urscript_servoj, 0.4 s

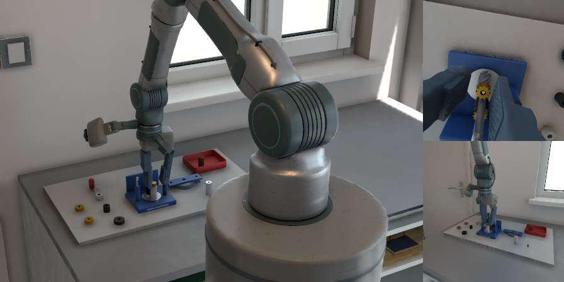R joints -5 57 98 1 24 12, 590 50 87, 0 1 -100, 14 99 1, 26. Torso joints 370. Base. Camera -915 680 977, 80 -43 -43, -47 -88 1
servoj([-0.0867, 1.0026, 1.7070, 0.0139, 0.4233, 0.2097])
rq_move(182)
set_torso([0.370])
set_base([0.000, 0.000, 0.0000])

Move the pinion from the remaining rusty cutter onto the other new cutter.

servoj([-0.0862, 0.8667, 1.7483, 0.0120, 0.5205, 0.2114])
set_base([0.000, 0.000, 0.0003])
